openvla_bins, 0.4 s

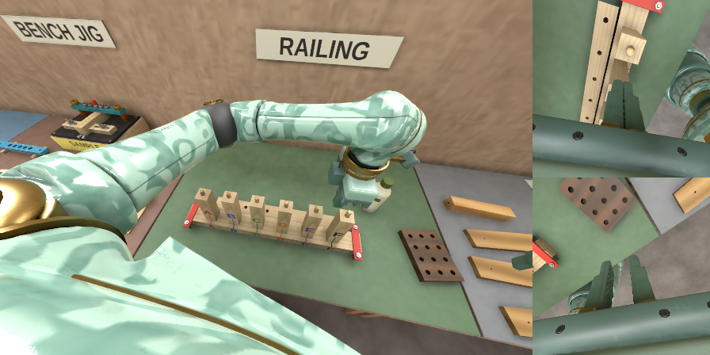R 475 161 328, 0 62 78, 83 44 -35, 21. L 167 55 424, 0 61 79, -15 78 -61, 0. Base. Head 28 52. Camera 1416, 0 -62 -78

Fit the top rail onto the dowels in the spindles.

128 128 128 128 128 128 48 128 125 125 128 128 128 12 128 128 128 128 128
